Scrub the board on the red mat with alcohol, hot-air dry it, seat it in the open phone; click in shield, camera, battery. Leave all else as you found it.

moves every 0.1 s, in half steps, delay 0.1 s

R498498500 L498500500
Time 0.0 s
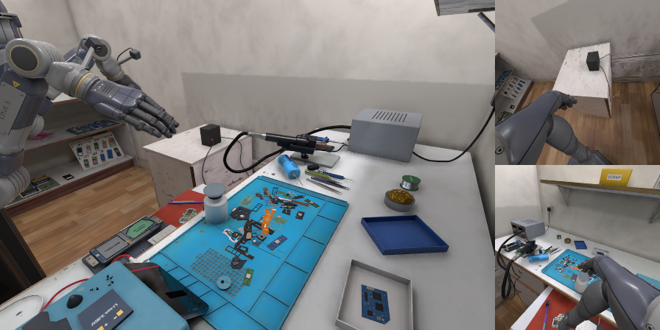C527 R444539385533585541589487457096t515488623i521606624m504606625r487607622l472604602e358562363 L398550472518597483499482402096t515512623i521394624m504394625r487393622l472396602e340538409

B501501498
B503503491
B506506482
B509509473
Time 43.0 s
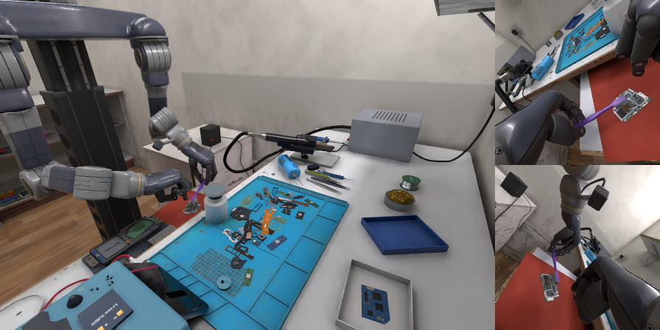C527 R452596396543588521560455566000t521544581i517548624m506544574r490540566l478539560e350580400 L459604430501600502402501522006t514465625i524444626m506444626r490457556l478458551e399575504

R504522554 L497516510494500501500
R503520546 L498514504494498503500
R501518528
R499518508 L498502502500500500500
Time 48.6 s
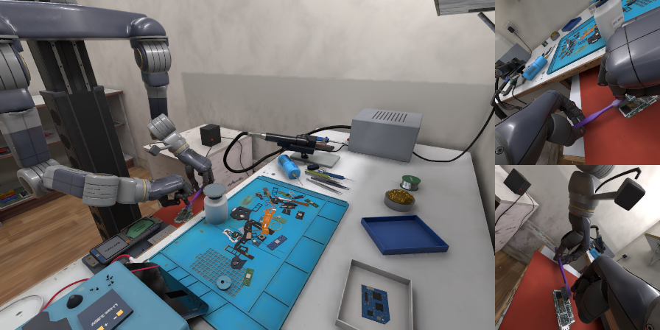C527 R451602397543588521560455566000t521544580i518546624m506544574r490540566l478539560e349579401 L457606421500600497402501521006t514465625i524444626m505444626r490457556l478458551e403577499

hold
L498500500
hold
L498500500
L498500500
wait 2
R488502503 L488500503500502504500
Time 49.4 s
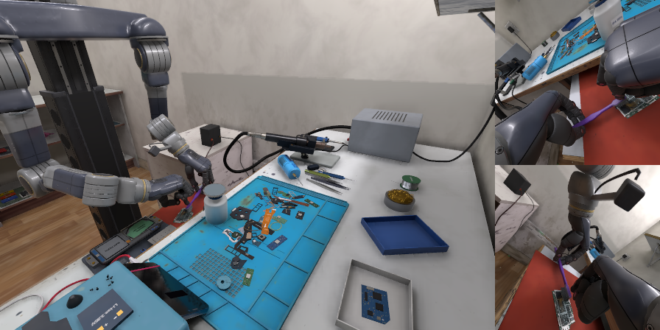C527 R451602397543588521560455566000t521544580i518546624m506544574r490540566l478539560e349579401 L457607421500600497402500522006t515465625i524444626m505444626r490457556l478458551e403577499

R481506506 L481502506499504506500
R484512504 L485504506498504504500
R492516501 L494506503
R498510498 L498504498
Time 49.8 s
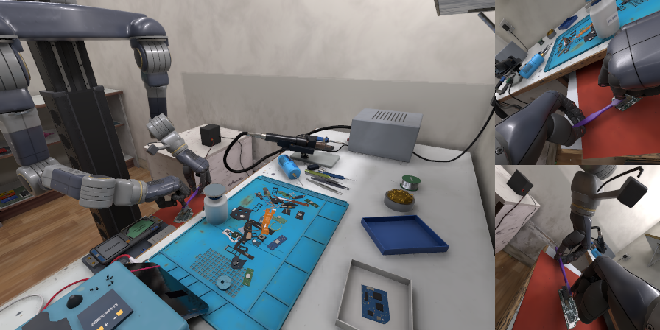C527 R448605398543588521560455566000t521544580i518546624m506544574r490540566l478539560e347579403 L454607422497600497403498524006t515465625i524444626m505444626r490457556l478458551e402576501

R499502494 L497500492
R496502484 L494500485
R491502475i499502501 L493500477
R491502471 L491500471
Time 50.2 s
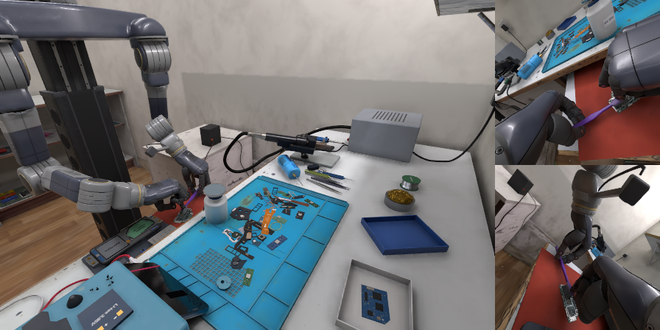C527 R447605394543588521560455566000t521544580i518546624m506544574r490540566l478539560e348579403 L453608419497600497403498524006t515465625i524444626m505444626r490457556l478458551e404577499

R491500473i499503501 L491498471
R494500485 L494498483
Ri499503501
L498500502500500500500
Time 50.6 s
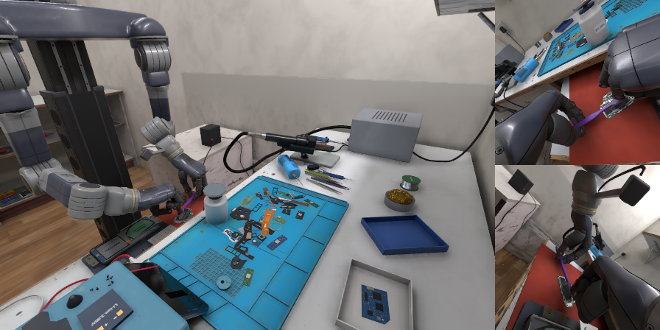C527 R446605390543588521560455566000t521544581i517548625m506544574r490540566l478539560e349579402 L452608415497600497403498524006t515465625i524444626m505444626r490457556l478458551e408578496

hold
hold
L500498500
R500494500 L500496500
R498484500 L498492500
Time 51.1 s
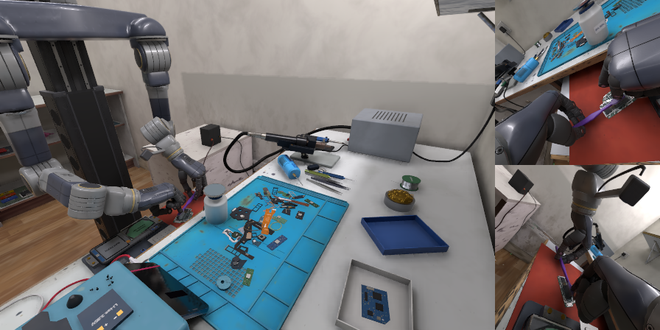C527 R446605390543588521560455566000t521544581i517549625m506544574r490540566l478539560e349579402 L452607415497600497403498524006t515465625i524444626m505444626r490457556l478458551e408578496

R504482516i500499500 L504492516
R515490543 L515494545t502480493m500508496
R515502549 L515500549
R507516527 L507506527
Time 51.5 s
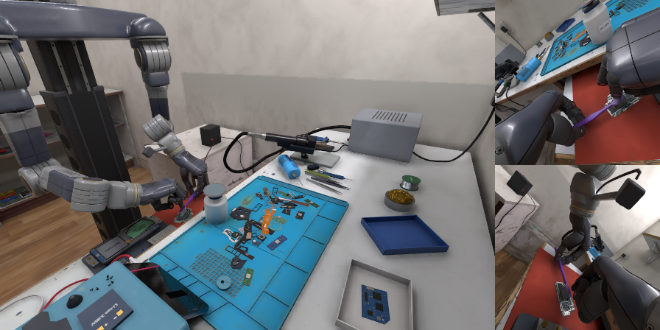C527 R448603396543588521560455566000t521544581i517548625m506544574r490540566l478539560e347579402 L454606420497600497403497524006t514465625i524444626m506444626r490457556l478458551e403576500

R501520506 L503508506
R500510496 L500504496
R497502488i500499500 L497500488
R494500481 L494500481
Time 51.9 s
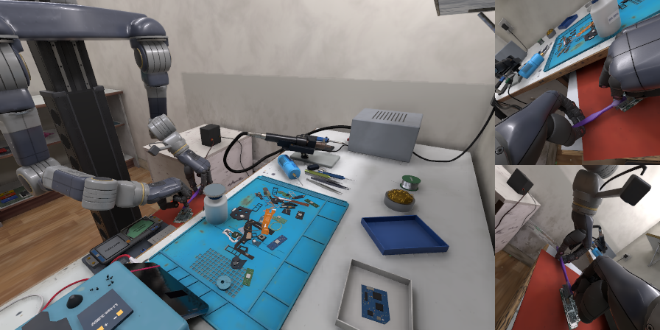C527 R449605397543588521560455566000t521544581i517549625m506544574r490540566l478539560e347579402 L455608421497600497403498524006t514465625i524444626m506444626r490457556l478458551e403576500

R491500475 L491500475
R491502473 L491498473
R493496477 L492496479
R497484488 L495492490
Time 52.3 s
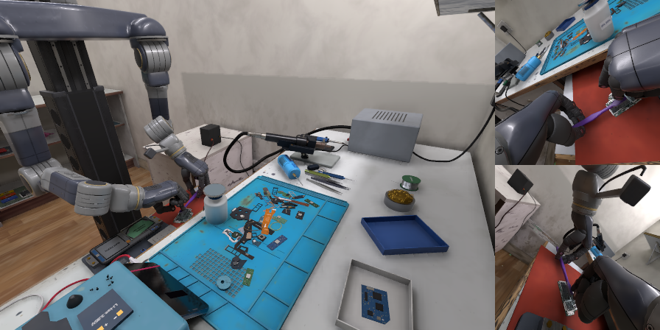C527 R447605392543588521560455566000t521544581i517548624m506544574r490540566l478539560e349579402 L453607416497600497403498524006t514465625i524444626m506443626r490457556l478458551e407578496

R499480512 L499492512
R502488540 L504494538
R505502544 L505500544
R503516524 L503506524
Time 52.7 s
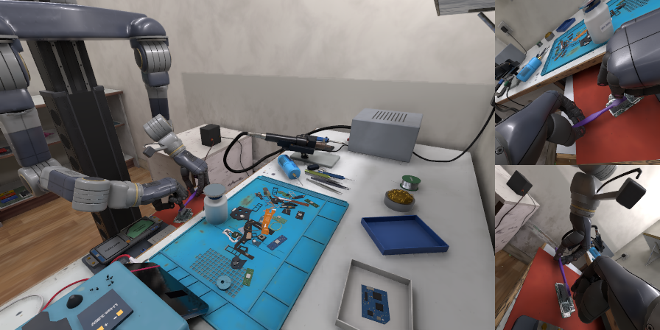C527 R448603396543588521560455566000t521544581i517547624m506544574r490540566l478539560e347579403 L454606420497600497403497524006t514465625i524444626m506443626r490457556l478458551e402576500

R499518506 L501508506
R500510496 L500504496
R496502486 L497500488
R493500477i500501500 L494500479
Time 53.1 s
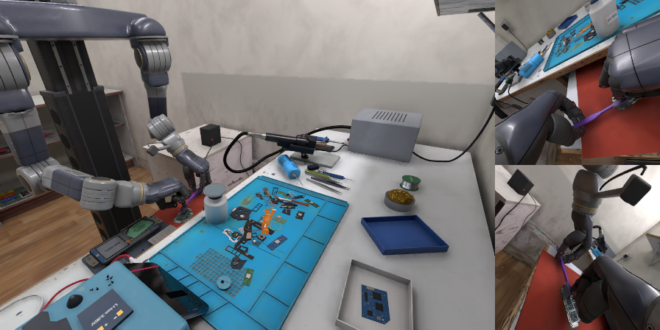C527 R448605397543588521560455566000t521544581i517547624m506544574r490540566l478539560e347579403 L454607421497600497403498524006t514465625i524444626m506443626r490457556l478458551e403576500

R491502471 L491500471
R491502469 L488500467
R491492475i500502501 L491496475
R495478489i500501501 L495490489502500500500
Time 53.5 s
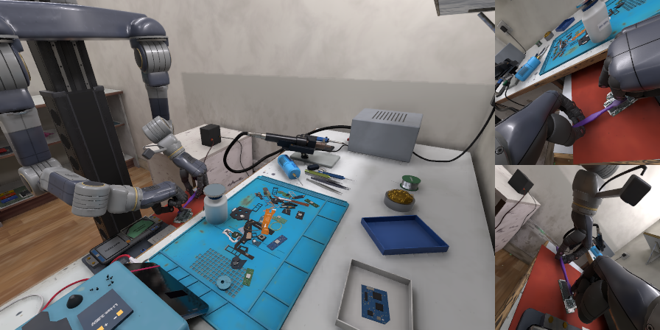C527 R446605391543588521560455566000t521544580i518546624m506544574r490540566l478539560e349579402 L452607415497600497403498524006t514465625i524444626m506443626r490457556l478458551e408578496

R497460488i499502501 L504478498504500500500
R493444475 L512462497508500497500
R487442459 L519452492512500497500
R482446446 L525446491514500496500
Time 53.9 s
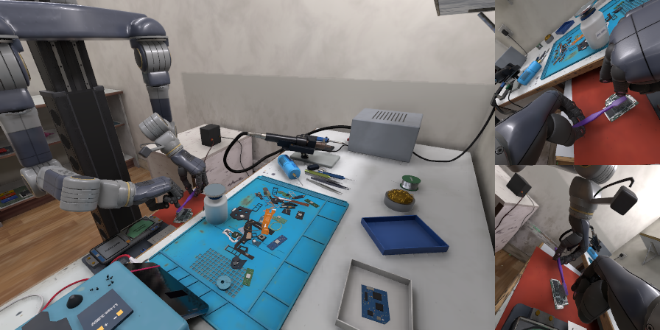C527 R445594385543588521560455566000t521544581i517548624m506544574r490540566l478539560e352580399 L455600414498600503403498523006t514465625i524444626m506443626r490457556l478458551e414580489

R485460453 L521456494512500497500
R492480479
L500496502t504480493
hold
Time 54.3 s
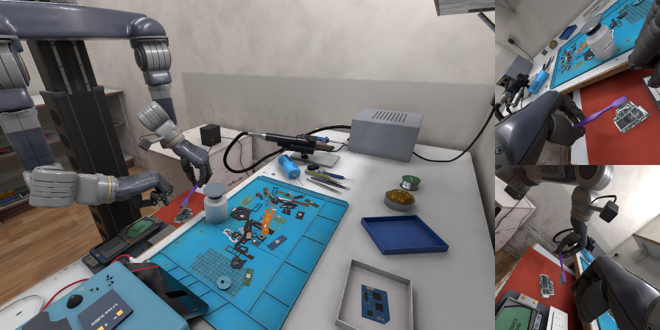C527 R443589379543588521560455566000t521544581i517547624m506544574r490540566l478539560e355580396 L458594413500600508403498523006t514465625i524444626m506443626r490457556l478458551e419580483

hold
hold
R500500500
R502500500 L500500502
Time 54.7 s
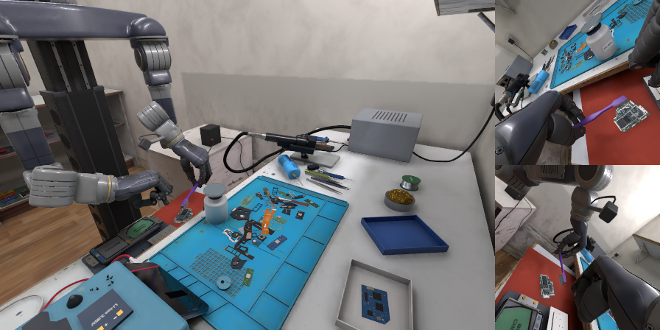C527 R443589379543588521560455566000t521544581i517547624m506544574r490540566l478539560e355580396 L458595413500600508403498523006t514465625i524444626m506444626r490457556l478458551e419580483

hold
R500500502
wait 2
Rt500500502i500503501
Rt499499515i498517504
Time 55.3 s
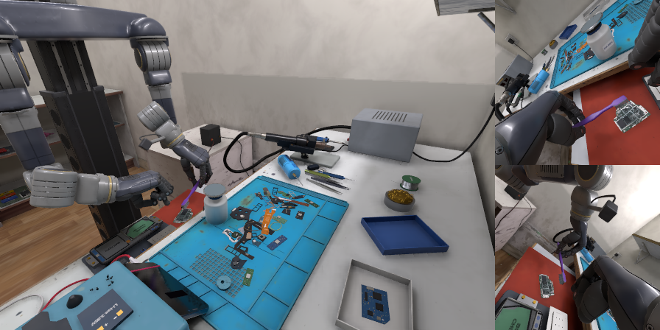C527 R443589379543588521560455566000t521544581i517548624m506544574r490540566l478539560e356580396 L458595413500600508403498523006t514465625i524444626m506444626r490457556l478458551e419580483

Rt497483537i497538504
Rt494455541i498548500l501500500
Rt495448527i500542495
Rt497459508l501500500
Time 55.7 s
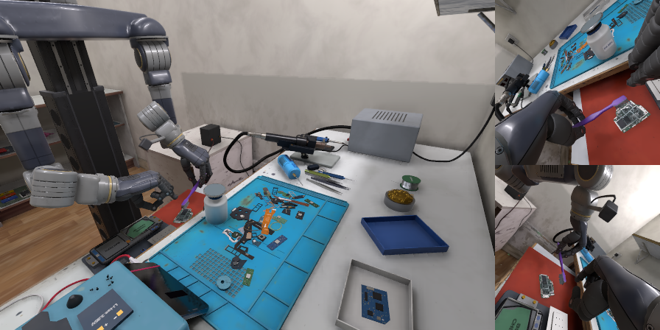C527 R443589379543588521560455566046t516508625i515595627m506544574r490540566l478539560e356580396 L458595413500600508403498523006t514465625i524444626m506444626r490457556l478458551e419580483

Rt499480498
hold
Rt500497499
hold
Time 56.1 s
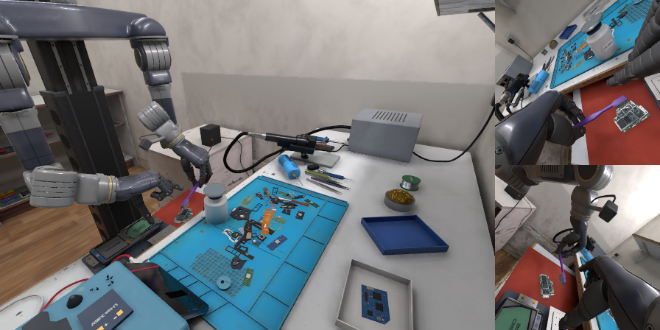C527 R443589379543588521560455566069t515488623i515601625m506544574r490540566l478539560e356580396 L458595413500600508403498523006t514465625i524444626m506444626r490457556l478458551e419580483

hold
R489486493499498492500t500513501i500493500 L500482498492502505500
R478472486498494482500t500516500i500489500 L502464496487502511500
R470458479497490474500t500516497 L501446494482502518500
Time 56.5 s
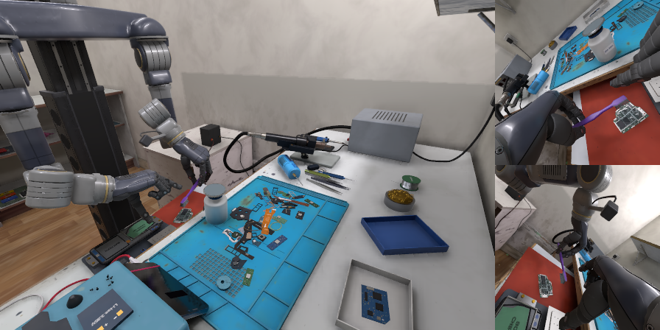C527 R441585376550584522554450568052t515501624i515592626m506544574r490540566l478539560e355580397 L458589412494600502403494524006t515465625i524444626m506444626r490457556l478458551e420580482

R465450474497488470500t500512491i500489491 L501434492476504523500
R467448475497486468500t500512484i500487483 L501430490474504523500
R472450481497486468500t501510486i501489483 L501432490474504523500
R479454488497488468500t501511491i501491490 L501434492474504523500
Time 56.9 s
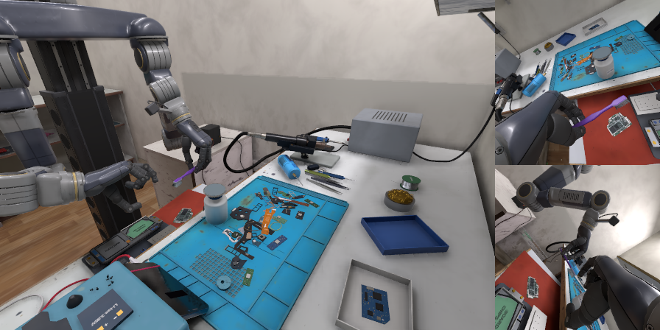C527 R435574372565572525536442573031t516514610i516578610m506544574r490540566l478539560e357580395 L458576409478596485406484529006t515465625i524444626m506444626r490457556l478458551e426579475

R487456495497488468500t501511496i501490497 L501438492475504525500
R496458504497486468500t500505499i500499499 L501444490475504525500
R503460510496486466500t500503499i501497499m500500498r500500499l500500499 L501450490474504523500
R505462513496488466500t500499500i500496500m500499500r500501500l501500500 L503456490474504523500
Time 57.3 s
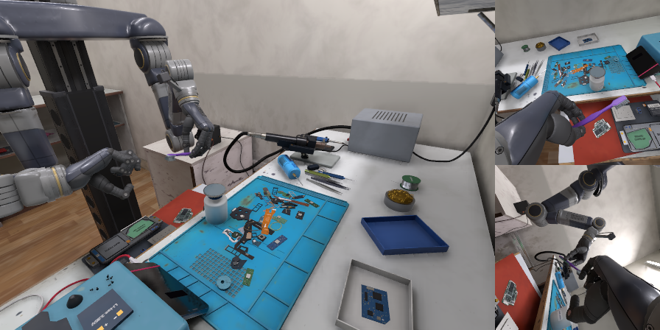C527 R435563372580552531510438578020t517523606i517572607m506544574r490540566l478539559e359580393 L458562405459585466411472537006t515465625i524444626m506444626r490457556l478458551e433577469

R508462515497488468500t500501500i500496501r500500501 L501462490474504523500
R510462517497486468500t500503500i500497501m500500501r500500501 L501470490474504523500
R510462515496486466500t500501500i500499500 L501474490473504525500
R510464515496488466500t501505499i501494498m500500498r500500497l500500498 L501478490473504525500
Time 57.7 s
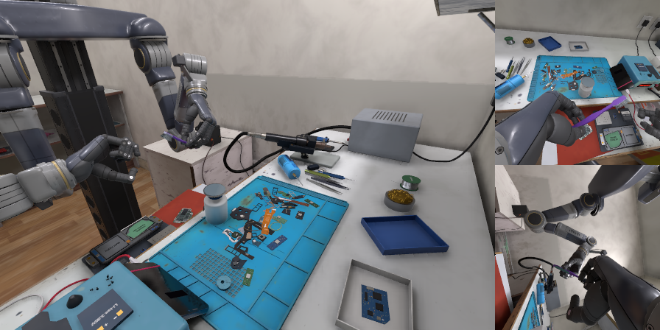C527 R437554376587532538487441579016t517525606i517568608m506543574r490540566l479539560e360580391 L458555402444567452419465546006t515465625i524444626m506444626r490457556l478458551e434577468

R510464515497488468500t500499500i500499500m500501500r500500499l499500500 L503482490474504523500
R510462515497488468500t501504499i501496499m500500499r500500498l500500499 L501482490474504523500
R514462517496488466500t500500501i499502501m500500501r500500501l500500501 L501482490474504523500
R520462516496488466500e513496472 L501484488474504523500
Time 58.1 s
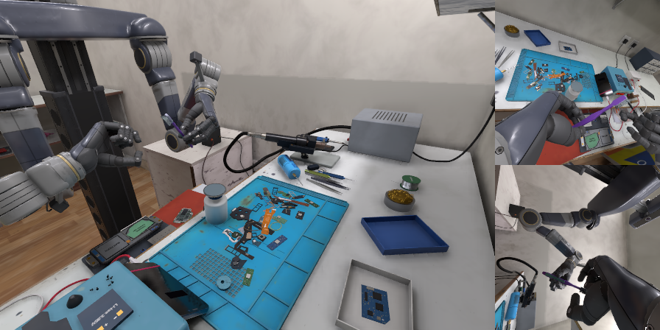C527 R440546379589513545468448579012t517527606i518565607m506544573r490540565l479539559e363579388 L458550400433548443426462555006t515465625i524444626m506444626r490457556l478458551e432578469

R524464516497486468500 L501484488474504523500
R530464515497486468500i500501500 L501484488474504523500
R534464516497488468500 L501482488474504523500
R530470513497490474500 L499482488474504523500
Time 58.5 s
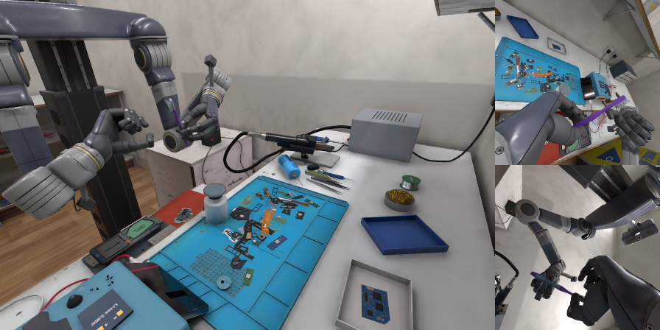C527 R446537382584493554448460576014t517527607i517567608m506543574r490540566l479539560e369578381 L458546396425524439435461565006t515465625i524444626m506444626r490457556l478458551e429578471

R521478510498494480500 L499484488475504525500
R509488507499498488500 L498484486475504525500
R500494504 L499484488476504521500
R498498500 L497490494485502512500
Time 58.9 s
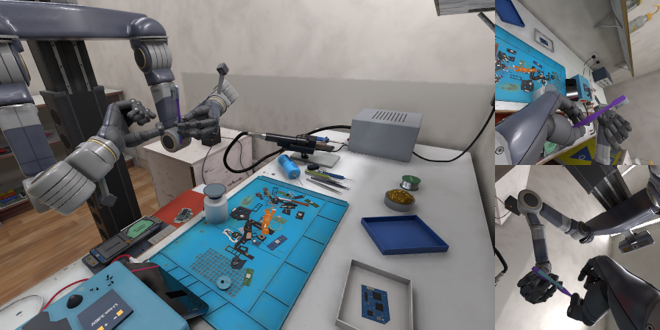C527 R449534384581485556443466575014t517527607i517567608m506543574r490540566l479539560e372577379 L458541393421496439444464575006t515465625i524444626m506444626r490457556l478458551e426579473

L498496498494500505500
hold
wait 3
L498498502
R496498502
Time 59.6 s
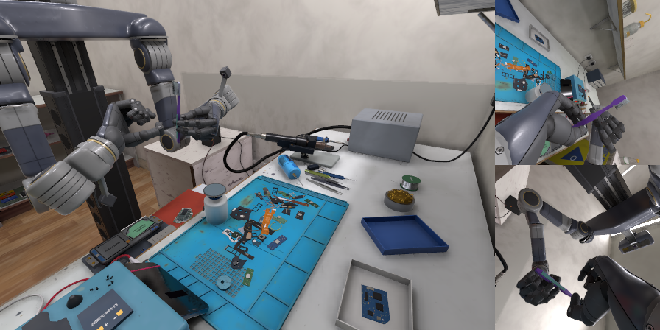C527 R449534384582486556443466575014t517527607i517567608m506543574r490540566l479539560e372577379 L458541393421495439445464575006t515465625i524444626m506444626r490457556l478458551e426579473

L498498502
hold
hold
R509498509500498500500t500501500
R522496520502498498500t500503499i500497499m500500499l500500499
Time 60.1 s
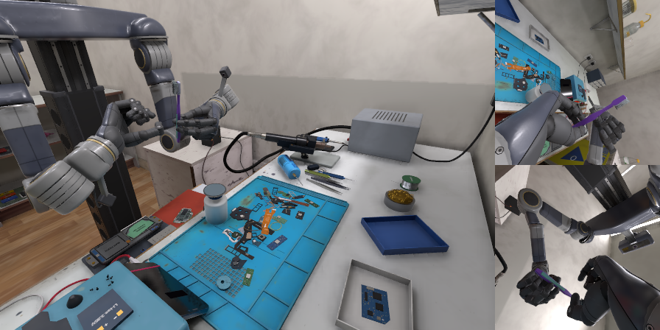C527 R449534384582486556443466575014t517527607i517567608m506543574r490540566l479539560e372577378 L458541393421495439445464575006t515465625i524444626m506444626r490457556l478458551e426579473

R533494529502498496500t500501500i500499500m500501500l501500500
R538494532502498496500t500503499i500497499m500500499l500500499
R533494529t501506498i501495498m500500497r500500497l501501498
R524494519t500500499i500499500m500500501r499500500l500500501
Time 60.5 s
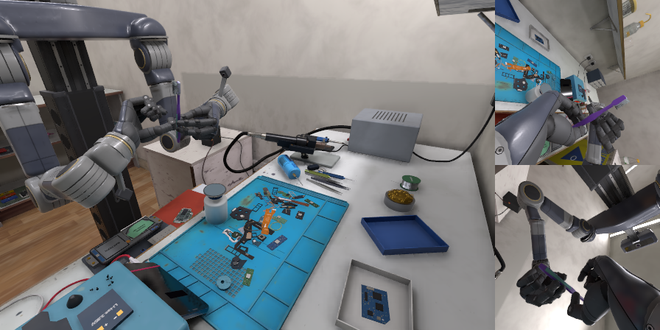C527 R457533390580483557440466573010t517529606i518565607m506544573r490540566l479539559e376576378 L458541393421495439445464575006t515465625i524444626m506444626r490457556l478458551e426579473

R511496511500500500500t500498501i500501501r500500501l500500501
R502498504m500500502
Rm500500501
hold
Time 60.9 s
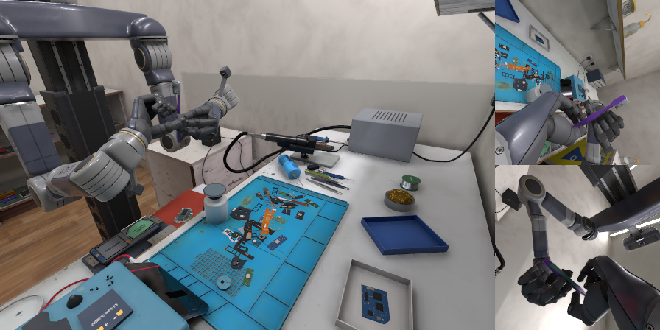C527 R460532392580483557440466573011t517528607i518565608m506543574r490540566l478539559e376575378 L458541393421495439445464575006t515465625i524444626m506444626r490457556l478458551e426579473

Rt500504500i500496500
R500498502t500505500i500495500
R502498504
Rt500503500i500495500
Ri500495500
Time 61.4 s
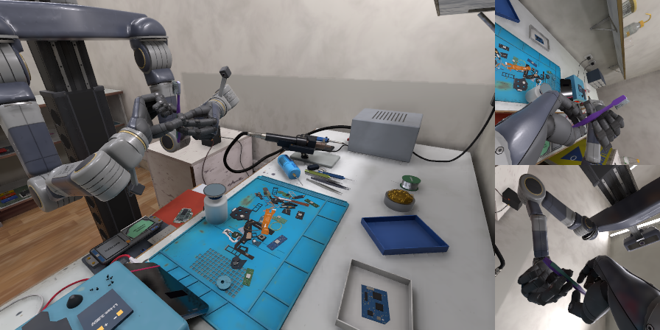C527 R460532392580483557440466573004t517533607i518561608m506543574r490540566l478539559e377575378 L458541393421495439445464575006t515465625i524444626m506444626r490457556l478458551e426579473

R498498502t500502500i500495500
Rt500499500i500497500
Rt501501498i501498498m500500499r500500499
Rt501505496i501495496m500500497r500500497l501500498
